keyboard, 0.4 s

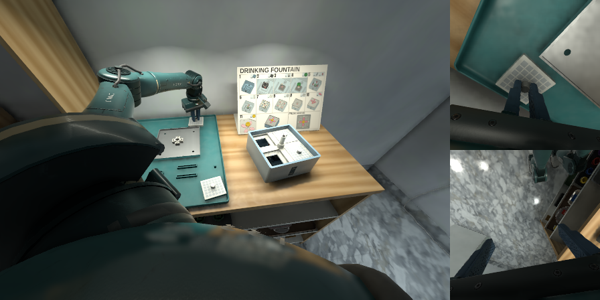R 396 162 -90, 0 100 0, -73 0 69, 110. L -153 445 668, -10 98 14, -83 -1 -56, 15. Base. Head 43 46. Camera 482, 0 71 70, 100 0 0

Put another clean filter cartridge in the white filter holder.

L> d31 r48 s32 e2 x15
